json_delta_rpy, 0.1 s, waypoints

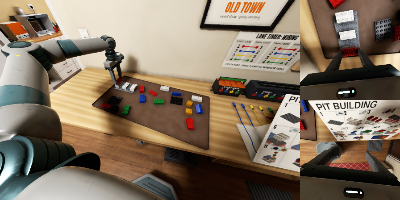R 415 -436 253, 0 0 -100, 0 -100 0, 128. L 624 509 56, 0 0 -100, -100 -5 0, 62. Base. Head 23 46. Camera 129 32 499, 64 27 -72, 39 -92 0

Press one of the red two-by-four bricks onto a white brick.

{"right": {"position": {"x": 0.0, "y": -0.5, "z": -0.2}}, "left": {"position": {"x": -0.4, "y": -0.5, "z": -14.9}, "rotation": {"roll": -0.1, "pitch": 0.3, "yaw": 0.2}, "grip": 0.41}, "base": {"forward": 0.0, "left": 0.3, "turn_left": 0.0}, "head": {"pan": -0.4, "tilt": 0.1}}
